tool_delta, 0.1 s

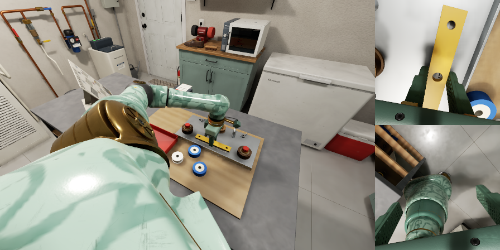R 368 412 -94, 0 100 0, 44 0 -90, 110. L 119 537 472, 0 100 -1, -51 0 -86, 28. Base. Head 64 42. Camera 575, 0 68 74, 100 0 0

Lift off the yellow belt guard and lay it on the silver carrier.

R500500500 L500500506500500500473
